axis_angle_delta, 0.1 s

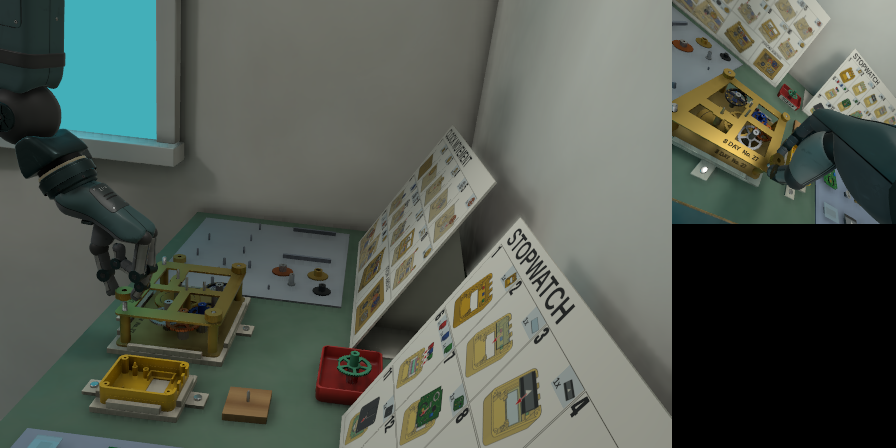R 377 -265 887, 0 0 -100, 74 -67 0, 9, tips 15 29 124, 15 61 125, 7 45 63. Base. Camera 257 -950 1230, 49 80 -33, 87 -49 10

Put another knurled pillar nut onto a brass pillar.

position: 0.0 0.0 -0.5; rotation: 0.61 -0.54 0.57 0.1; gripper: 0.0; thumb: 0.0 0.8 -0.2; index: 0.1 -0.8 -0.2; middle: 0.0 0.0 0.0
base: 0.0 0.0 0.0
